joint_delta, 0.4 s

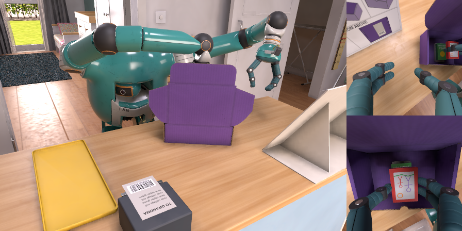R joints 148 14 -87 72 -67 86 16, 435 181 887, 6 -3 -100, -33 -94 0, 51, tips 0 -33 145, 12 34 146, -12 35 146. L joints 140 121 -86 106 -62 89 -90, 444 427 972, 26 -28 -93, -35 -92 17, 42, tips 0 30 146, 12 -29 146, -12 -29 146. Torso joints 307. Base. Camera 1222 -171 1269, -86 28 -42, 30 95 3

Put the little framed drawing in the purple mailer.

R484492490501486483504485t500517496i500485497m500487498 L500500500500500500500501t500500500i500499500m500499500 B500500500
